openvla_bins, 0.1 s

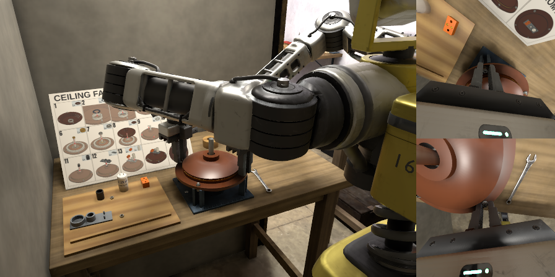R 104 89 873, 1 90 43, 71 -31 63, 13. L -86 58 945, 1 91 42, 71 -31 64, 13. Base. Camera 542, -1 -91 -42

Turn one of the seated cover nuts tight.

128 128 129 128 88 109 31 128 128 128 127 88 109 56 128 128 128
